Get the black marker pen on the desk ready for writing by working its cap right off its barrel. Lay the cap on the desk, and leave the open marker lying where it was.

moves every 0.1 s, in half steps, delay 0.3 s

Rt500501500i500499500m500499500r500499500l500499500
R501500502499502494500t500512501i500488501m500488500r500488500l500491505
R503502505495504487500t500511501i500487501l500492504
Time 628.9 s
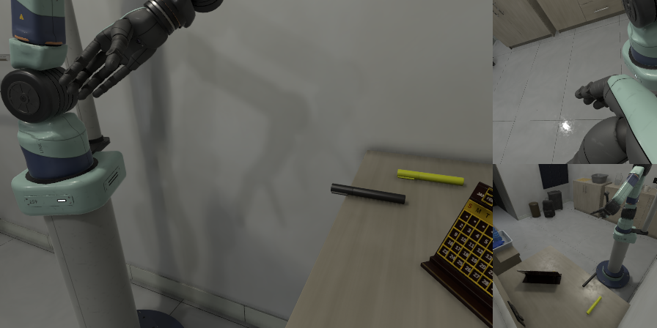C523 R441515378469552420417527550096t515488623i521606624m504606625r487607622l472604602e404441441

R507504510491508471500t500514501i500487501m500488500r500489500
R513508516486514456500t500513500i500488500m500488500r500488500l501490504
R519510519482524440500t500513500i500489500m500488500r500488500l500487502
R527512524476532429500t500512500i500490500m500488500r500488500l500487501
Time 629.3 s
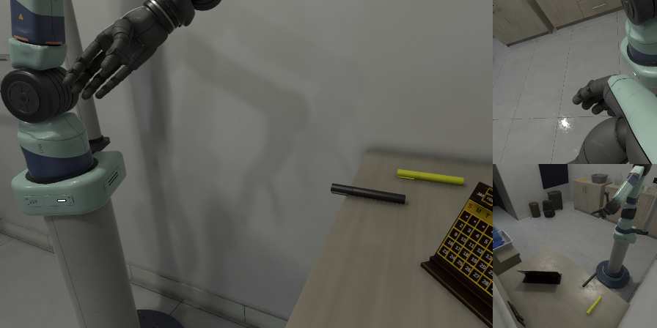C523 R441515378470552420419531550081t515499624i521593625m504596625r487596622l472596607e404441441

R531514524475540423500t500511500i500489500m500488500r500488500l500490500
R535516527475546423500t500510500i500488500m500488500r500488500l500490499
R538518525476550425500t500509500i500493500m500489500r500489500l500496500
R541518526477554426500t500502500i500494500m500495500r500495500l500496500
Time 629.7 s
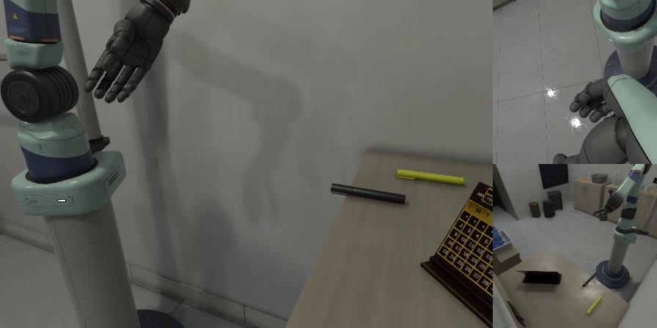C523 R444517381476551417441560554052t515513624i521580626m504581625r488582622l473580609e397439442

R544518524478558428500t500503500m500497500r500497500l500497500
R546520523479562430500t500501500
R549522524481564433500t500508498i500495498m500497499
R550522521482566437500t500501500i500499500m500499500
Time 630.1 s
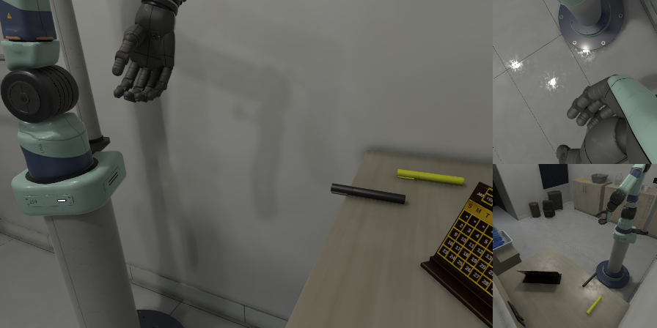C523 R450520385474550417486583554033t515522625i521570626m504570625r488570622l473574609e388438443

R551522520484564440500t500501500i500501500
R551522518485564442500
R550522517487562446500
R550522517488562447500
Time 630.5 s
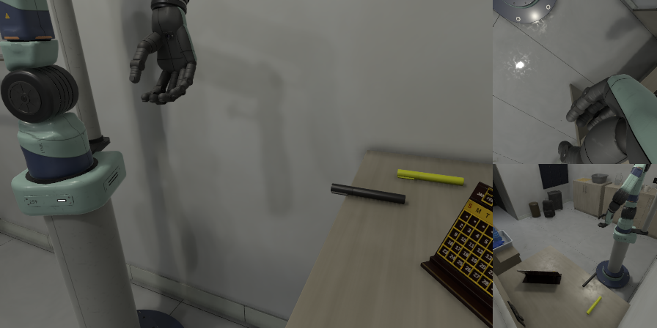C523 R458523389464552422535585540026t515526624i521567625m504568625r488569622l473571609e385438443

R550522514489560449500
R550522514490558451500
R549522512489556454500
R549522512489556454500
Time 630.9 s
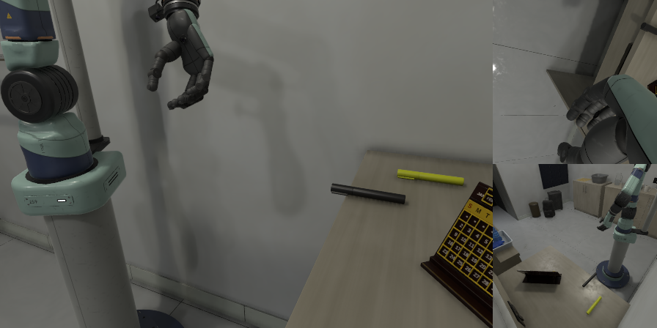C523 R465527392455558432568571516028t515525624i521568625m504568625r488569622l473571609e387438443

R550522514489556454500e535504511
R552524513492554455500
R551526511492554455500
R553526510492554455500
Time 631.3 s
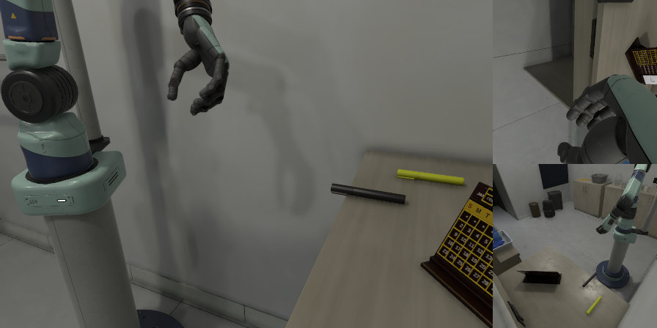C523 R473531394451567444585551487028t515525624i521568625m504568625r488569622l473571609e391439444

R553526510492554455500
R555528509494554454500
R558530510493554452500
R560532511493554452500
